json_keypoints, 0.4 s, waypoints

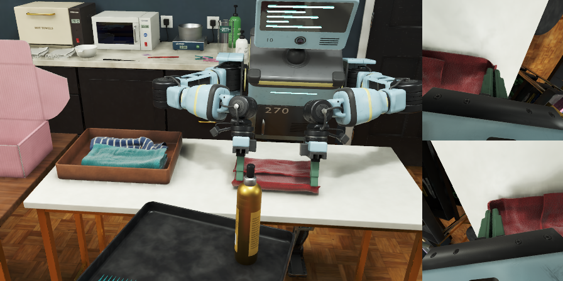R 601 -180 847, 39 0 -92, -92 1 -39, 3. L 608 39 846, 38 0 -92, 92 -1 38, 3. Base. Camera 1688 -160 1477, -90 -9 -43, -10 99 1
{"right": {"points": [554.9, -179.7, 957.2, 611.8, -179.7, 851.0, 590.9, -179.5, 842.2]}, "left": {"points": [562.0, 38.4, 956.5, 618.2, 38.9, 849.8, 597.2, 39.1, 841.2]}, "base": [0.0, 0.0, 0.000]}

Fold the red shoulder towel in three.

{"right": {"points": [530.3, -179.0, 986.4, 587.3, -179.0, 880.2, 565.9, -178.8, 871.2]}, "left": {"points": [537.2, 38.8, 985.5, 593.7, 39.3, 879.0, 572.2, 39.6, 870.1]}, "base": [-0.1, -0.3, 0.000]}
